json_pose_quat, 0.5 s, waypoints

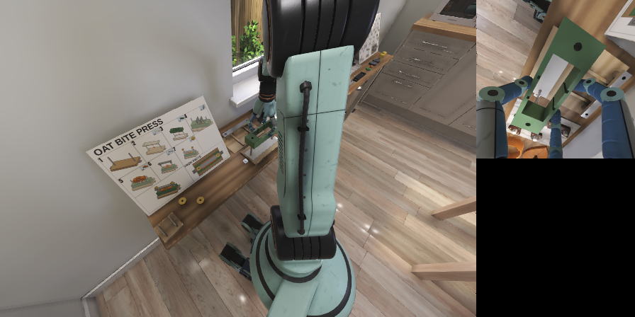R 251 -341 137, -2 0 -100, 98 -19 -2, 68, tips 0 -48 147, 33 20 146, -33 20 146. Base. Camera 27 150 628, 35 -48 -81, -81 -59 0
{"arm": {"position": [0.251, -0.341, 0.137], "rotation": [0.005, -0.773, -0.635, 0.008], "gripper": 0.068, "thumb": [0.000, -0.048, 0.147], "index": [0.033, 0.020, 0.146], "middle": [-0.033, 0.020, 0.146]}, "base": [0.000, 0.000, 0.000]}

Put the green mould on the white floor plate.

{"arm": {"position": [0.251, -0.341, 0.126], "gripper": 0.053, "thumb": [0.000, -0.029, 0.144], "index": [0.028, 0.007, 0.143], "middle": [-0.029, 0.007, 0.143]}}
